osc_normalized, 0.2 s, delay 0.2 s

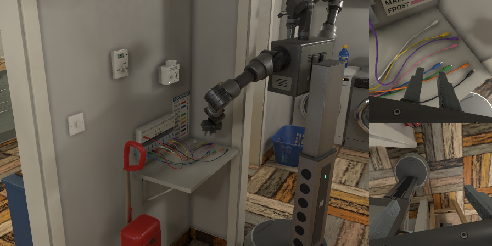R 280 -251 666, 0 0 -100, 34 -94 0, 110. L 391 360 158, 57 -30 -77, -48 -88 -1, 25. Base. Camera -1038 1892 966, 69 -65 -34, -68 -73 0

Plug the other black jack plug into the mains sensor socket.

[0.000, 0.000, 0.000, 0.000, 0.000, 0.000, -1.00, -0.060, -0.253, -0.158, -0.001, 0.000, -0.156, 0.55, 0.000, 0.000, 0.000]
